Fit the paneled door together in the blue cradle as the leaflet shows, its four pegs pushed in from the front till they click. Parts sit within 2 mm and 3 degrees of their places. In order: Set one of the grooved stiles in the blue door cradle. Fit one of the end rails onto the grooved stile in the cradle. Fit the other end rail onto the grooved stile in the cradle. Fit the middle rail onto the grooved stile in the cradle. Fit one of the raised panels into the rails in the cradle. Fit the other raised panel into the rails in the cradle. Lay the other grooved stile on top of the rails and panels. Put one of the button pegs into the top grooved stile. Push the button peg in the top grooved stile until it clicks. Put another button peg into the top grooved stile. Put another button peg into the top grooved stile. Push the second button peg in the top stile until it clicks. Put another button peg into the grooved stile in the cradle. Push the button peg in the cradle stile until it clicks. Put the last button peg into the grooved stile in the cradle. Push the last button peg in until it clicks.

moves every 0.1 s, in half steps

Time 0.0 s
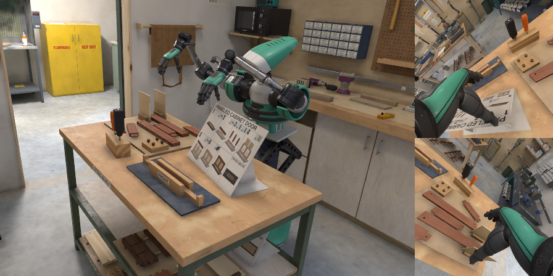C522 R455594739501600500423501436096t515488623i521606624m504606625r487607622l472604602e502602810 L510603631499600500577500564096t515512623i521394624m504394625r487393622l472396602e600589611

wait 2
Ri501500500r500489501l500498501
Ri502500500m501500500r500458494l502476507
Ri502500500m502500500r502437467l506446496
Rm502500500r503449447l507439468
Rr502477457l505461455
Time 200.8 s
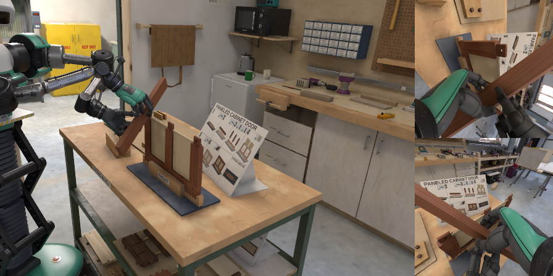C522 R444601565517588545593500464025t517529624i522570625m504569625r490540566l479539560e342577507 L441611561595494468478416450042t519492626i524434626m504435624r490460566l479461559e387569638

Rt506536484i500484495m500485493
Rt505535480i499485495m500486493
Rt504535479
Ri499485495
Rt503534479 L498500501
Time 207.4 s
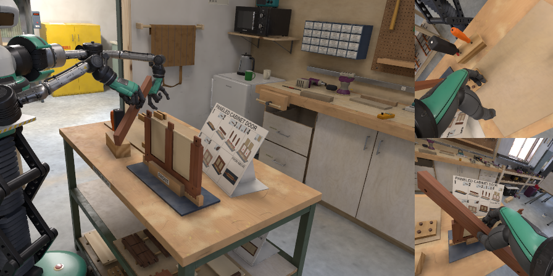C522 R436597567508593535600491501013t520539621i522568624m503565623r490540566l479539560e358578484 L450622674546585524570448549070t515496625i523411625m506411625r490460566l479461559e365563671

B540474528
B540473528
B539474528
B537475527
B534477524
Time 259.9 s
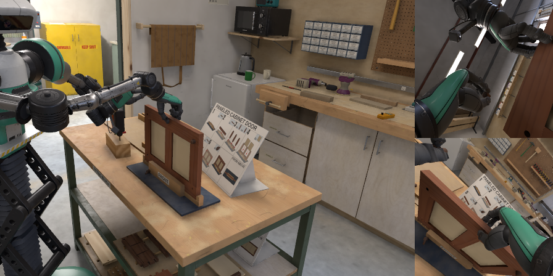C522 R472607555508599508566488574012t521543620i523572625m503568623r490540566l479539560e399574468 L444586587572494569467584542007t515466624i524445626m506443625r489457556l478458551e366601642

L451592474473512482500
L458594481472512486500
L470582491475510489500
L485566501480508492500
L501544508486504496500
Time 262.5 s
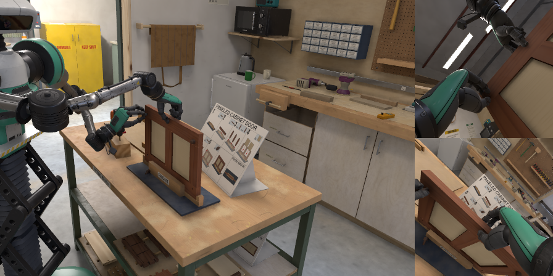C522 R472607555508599508566488574012t521543620i523572625m503568623r490540566l479539560e399574468 L441612587576501565482597519007t515467624i524446625m506443625r489457556l478458551e359615633

L505500503
hold
hold
hold
L501500504
L499502504
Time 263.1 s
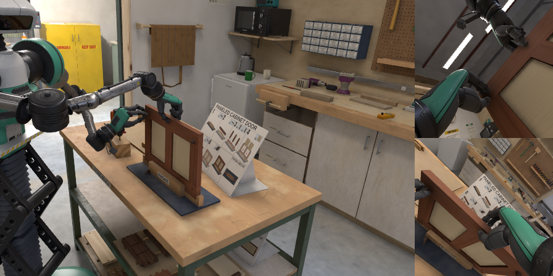C522 R472607555508599508566488574012t521543620i523572625m503568623r490540566l479539560e399574468 L441612588576501565483597519007t515467624i524446626m506443625r489457556l478458551e359615633

hold
hold
hold
L501500502
L503498501
hold
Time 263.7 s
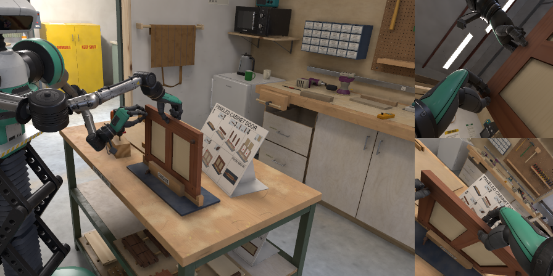C522 R472607555508599508566488574012t521543620i523572625m503568623r490540566l479539560e399574468 L441612588576501565483597519007t515466624i524446626m506443625r489457556l478458551e359615634

L502498499i499505498m500505498
L502498499
hold
hold
L501498502
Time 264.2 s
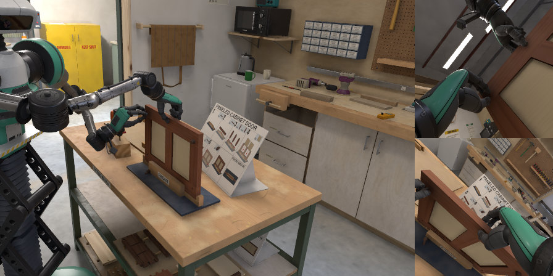C522 R472607555508599508566488574012t521543620i523572625m503568623r490540566l479539560e399574468 L442612588576501565482597519007t515467624i524447626m506443625r489457556l478458551e359615633

hold
L503498501
L503498503
L503498503
L503498503
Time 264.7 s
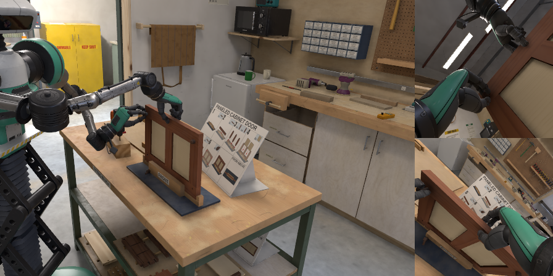C522 R472607555508599508566488574012t521543620i523572625m503568623r490540566l479539560e399574468 L442611588576501565482597519007t515467624i524447625m506443625r489457556l478458551e359615634

L505498503
hold
hold
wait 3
L503500503
hold
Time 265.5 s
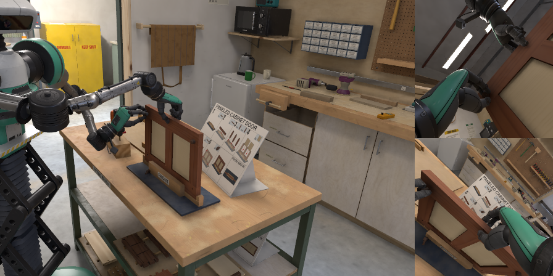C522 R472607555508599508567488574012t521543620i523572625m503568623r490540566l479539560e399574468 L442611588576501565482597519007t515467624i524447625m506443625r489457556l478458551e359615634

L503500503
hold
hold
L501500502t502491498
Lt501496499i499502499m500502499
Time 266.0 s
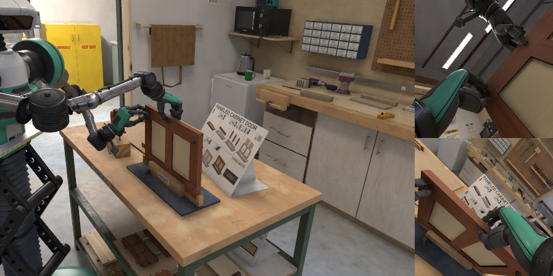C522 R472607555508599508567488574012t521543620i523572625m503568623r490540566l479539560e399574468 L443611588576501565482597519007t515467624i524447625m506443625r489457556l478458551e359615634

Lt500501500i500499500m500499500
hold
Lt500501500i500498500m500498500
Lt500502500i500498500m500498500
Lt500503500i500496500m500496500
Lt500508500i501486500m500491500r500502503l500501501
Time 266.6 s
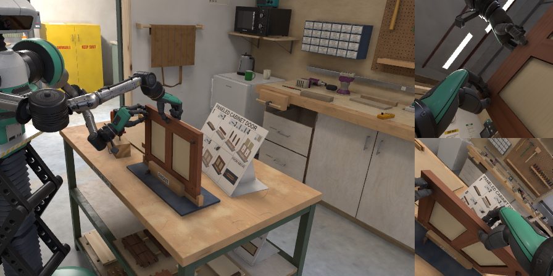C522 R472607555508599508566488574012t521543620i523572625m503568623r490540566l479539560e399574468 L443612588576501565482597519012t515470624i524444625m506440625r489457556l478458551e359615634

Lt500506500i501484499r500502506l501502505
Lt500502500i500485499m500495500r500501505l500501504
Li498491499r500500503
Li499499501r500500502l501502503
Li500504501l501502503
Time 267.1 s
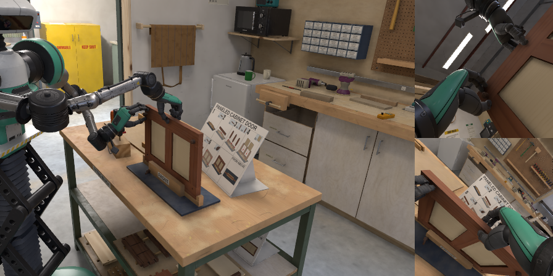C522 R472607555508599508566488574012t521543620i523572625m503568623r490540566l479539560e399574468 L443612589576501565482597519030t515474624i523426624m506432625r490459562l478460556e359615634

L494500496i500506501r500500502l501501504
L485500488i500506500r500500502l501500502
L480494484i500503500r500500502l500499501
L480486484i500501500r500500502
L490480489i500499500
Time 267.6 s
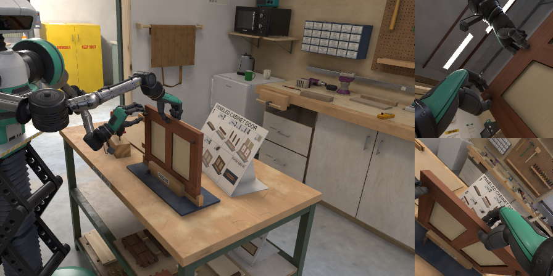C522 R472607555508599508566488574012t521543620i523572625m503568623r490540566l479539560e399574468 L439610586576501565482597519026t515474624i524433625m506432625r490459565l478461559e358616633

L501478496
L508482504
L513492508
L514498510
L515498512t501499500
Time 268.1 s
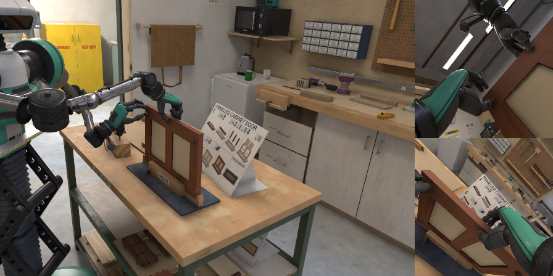C522 R472607555508599508566488574012t521543620i523572625m503568623r490540566l479539560e399574468 L440607586576501565482597519028t514475624i524432625m506432625r490459566l478461559e359615634

L517498513
L520498514
L520498516t502497500
L521498518t503497500
L518498517t504497501
